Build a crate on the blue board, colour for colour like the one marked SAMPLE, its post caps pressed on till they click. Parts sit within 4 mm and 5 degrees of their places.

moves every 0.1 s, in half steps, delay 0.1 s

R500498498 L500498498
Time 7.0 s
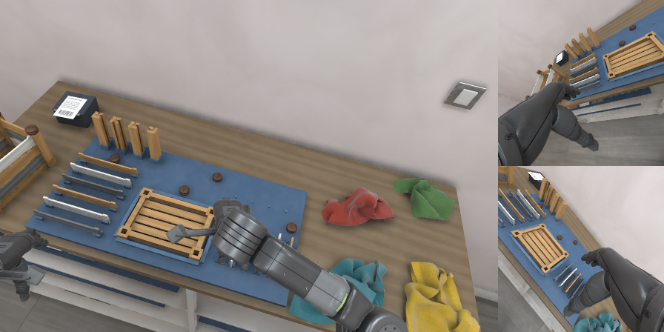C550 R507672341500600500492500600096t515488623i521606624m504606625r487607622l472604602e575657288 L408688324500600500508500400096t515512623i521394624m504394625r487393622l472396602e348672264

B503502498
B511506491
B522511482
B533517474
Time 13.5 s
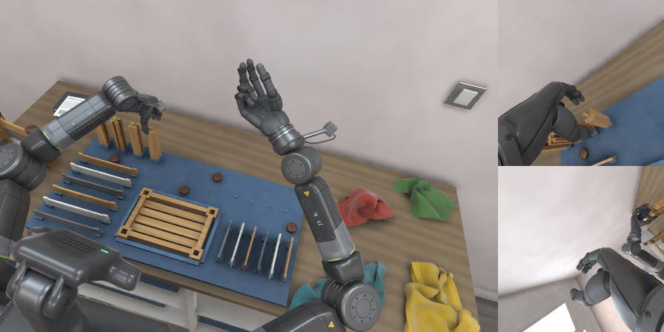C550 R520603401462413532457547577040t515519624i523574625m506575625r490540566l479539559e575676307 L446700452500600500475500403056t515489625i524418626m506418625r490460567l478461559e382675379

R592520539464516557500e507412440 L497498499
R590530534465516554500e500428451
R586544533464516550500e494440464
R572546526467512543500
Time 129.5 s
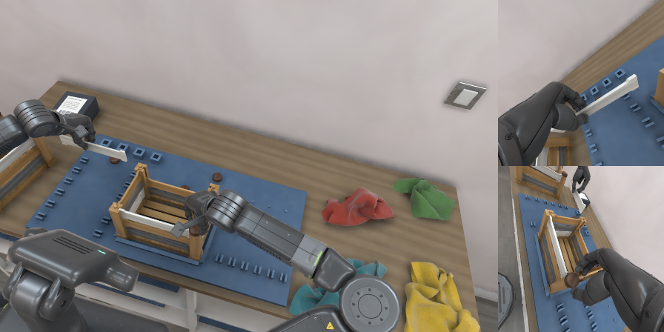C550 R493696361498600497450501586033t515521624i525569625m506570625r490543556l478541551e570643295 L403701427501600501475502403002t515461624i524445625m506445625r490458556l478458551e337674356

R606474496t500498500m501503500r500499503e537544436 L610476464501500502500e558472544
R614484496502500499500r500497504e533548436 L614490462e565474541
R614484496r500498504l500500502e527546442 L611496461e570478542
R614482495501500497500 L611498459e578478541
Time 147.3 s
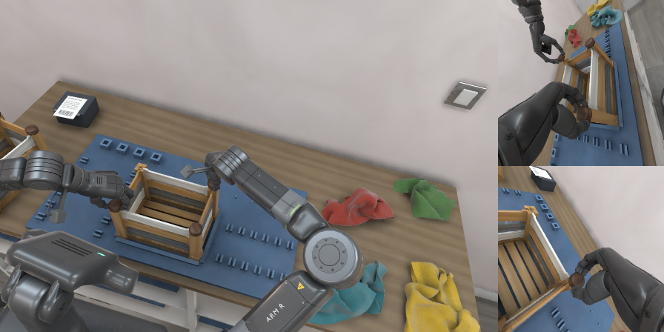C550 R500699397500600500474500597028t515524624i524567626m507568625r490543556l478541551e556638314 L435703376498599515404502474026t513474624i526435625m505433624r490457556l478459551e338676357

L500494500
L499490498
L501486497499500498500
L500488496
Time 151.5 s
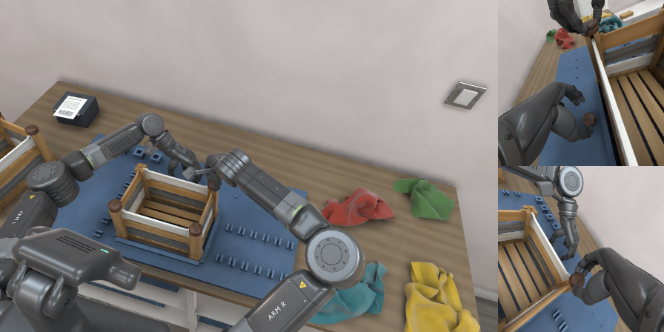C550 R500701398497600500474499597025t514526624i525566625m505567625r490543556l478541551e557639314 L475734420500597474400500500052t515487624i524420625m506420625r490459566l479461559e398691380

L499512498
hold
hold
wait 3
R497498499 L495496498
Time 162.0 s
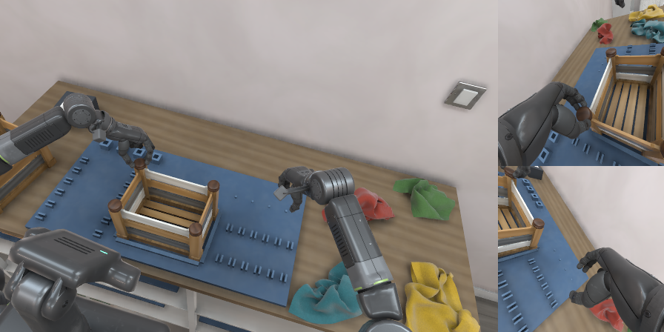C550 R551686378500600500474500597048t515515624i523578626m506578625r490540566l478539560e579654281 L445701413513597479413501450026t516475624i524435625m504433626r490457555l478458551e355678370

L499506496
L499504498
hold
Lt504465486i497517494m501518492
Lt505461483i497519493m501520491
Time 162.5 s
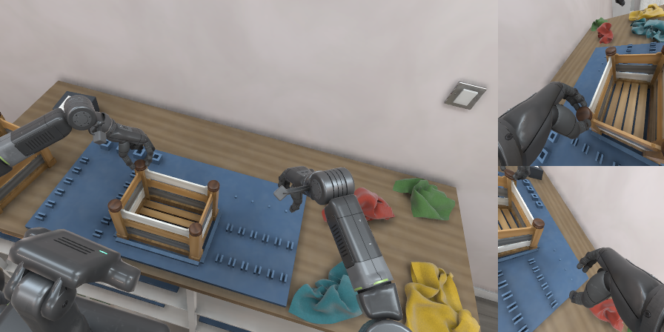C550 R551686378500600500474500597048t515515624i523578626m506578625r490540566l478539560e579654281 L445703413513597479413501450026t516475624i524435625m505433625r490457555l478458551e355679370

Lt504468488i497515495m501516493
L497498499t500489497i499505498m500506498
Lt499501500i500499500m499500500
Lt499501500i500499500m499499500
L499494496t499501500i500498500m499498500
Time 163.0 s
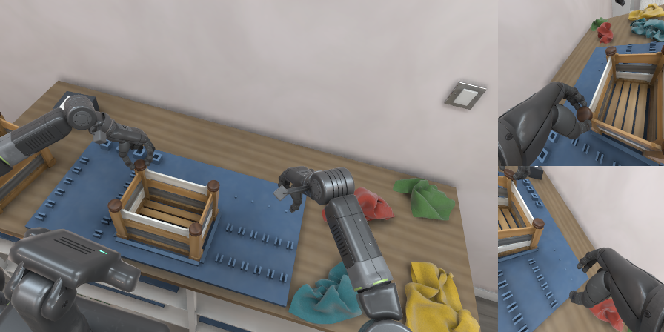C550 R551686378500600500474500597048t515515624i523578626m506578625r490540566l478539560e579654281 L444703413513597479413500450029t517477624i525433625m505432626r490457555l478458551e355679370

L497476497t500501500i500498500m499498500
L489456498503500501500t500505500i500494500m500495500r500501501l500501501
L464444501506500504500t499508499i499492500m501492499r500503503
L432442503511500506500t499505500m502494500r500501505l501502505
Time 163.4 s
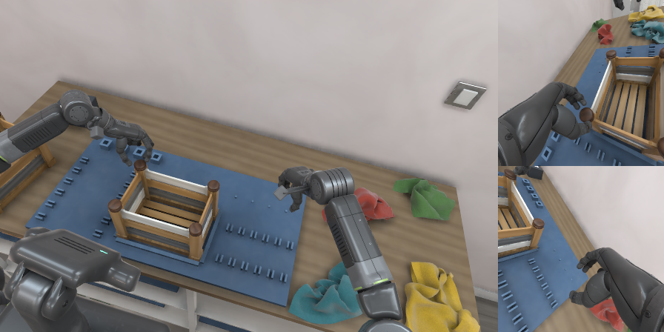C550 R551686378500600500474500597048t515515624i523578626m506578625r490540566l478539560e579654281 L443697413512597480413500450037t516480625i525429625m504428626r490457556l478459551e355677370

L403452503516500509500r500501504l501501504e451478468
L386466504520500512500m501500500r500501507l501501506e438486455
L388474505518500512500r500501505e445492457
L403478505517500511500t500499500r500500504l501501503e456498463
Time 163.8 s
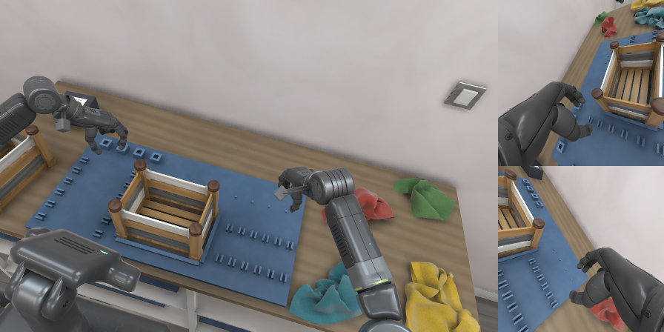C550 R550686377500600500474500597048t515515624i523578626m506578625r490540566l478539560e579654281 L422688414505600492413501450045t515484624i524424625m506423625r490460563l478461557e345673363

L431484503512500508500e471500475
L455490500507500506500r500500501l500500501e479496480
L478492500e489498489
hold
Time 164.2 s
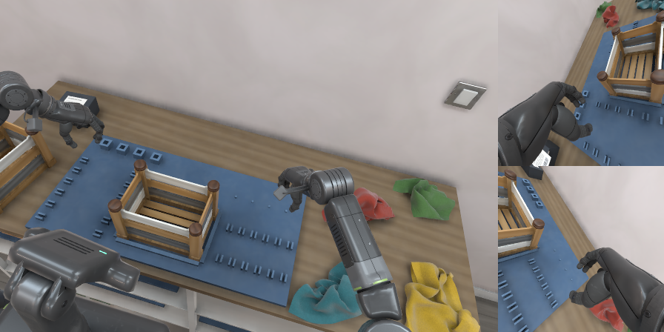C550 R550685378500600500474500597048t515515624i523578626m506578625r490540566l478539560e579654281 L408686415500600500414500450044t515483624i524424625m506424625r490460566l479461559e338672357

hold
hold
hold
hold
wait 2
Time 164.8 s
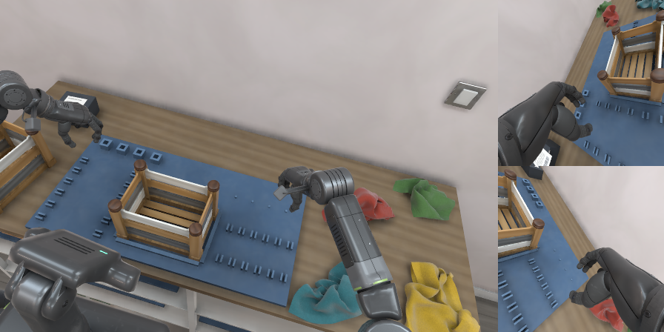C550 R550686378500600500474500597048t515515624i523578626m506578625r490540566l478539560e579654281 L408686415500600500414500450044t515483624i524424625m506424625r490460566l479461559e337672357

L501498497
hold
hold
hold
hold
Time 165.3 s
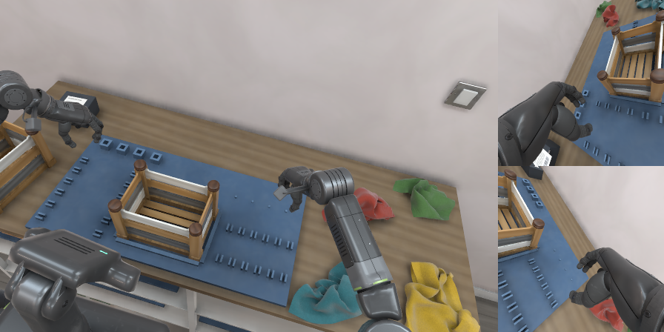C550 R550686378500600500474500597048t515515624i523578626m506578625r490540566l478539560e579654281 L408686415500600500414500450044t515483624i524424625m506424625r490460566l479461559e338672357

hold
hold
hold
hold
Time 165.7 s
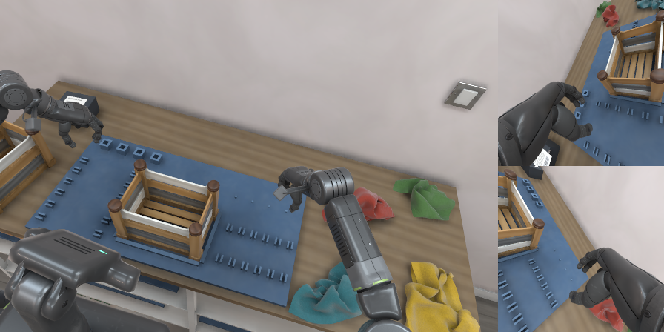C550 R550686378500600500474500597048t515515624i523578626m506578625r490540566l478539560e579654281 L408686415500600500414500450044t515483624i524424625m506424625r490460566l479461559e338672357

hold
hold
hold
hold
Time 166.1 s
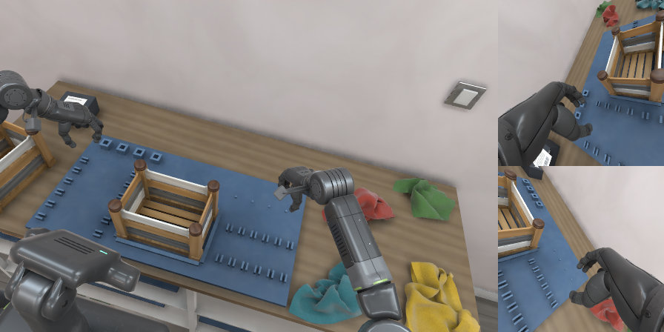C550 R550686378500600500474500597048t515515624i523578626m506578625r490540566l478539560e579654281 L408686415500600500414500450044t515483624i524424625m506424625r490460566l479461559e338672357

done
